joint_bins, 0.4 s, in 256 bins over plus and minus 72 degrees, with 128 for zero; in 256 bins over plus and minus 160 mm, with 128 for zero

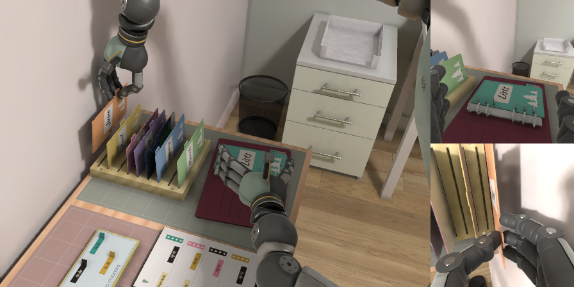R joints 95 23 -99 62 -74 -5 134, 731 -197 160, 29 -2 -96, 95 -9 29, 0, tips 0 -8 144, 23 6 146, 0 6 146, -23 6 146. L joints -10 11 -17 116 -58 -10 101, 387 -98 110, 26 -95 -15, -96 -25 -8, 126, tips 0 76 145, 23 -74 147, 0 -74 147, -23 -74 147. Torso joints 738. Base. Camera 352 633 747, 13 -76 -63, -98 -21 6

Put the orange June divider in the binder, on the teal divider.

137 127 123 128 125 136 130 0 128 128 128 128 128 128 128 128 128 128 128 128 128 128 128 128 128 128 129 255 128 128 128 128 128 128 128 128 128 128 128 128 126 128 128 128
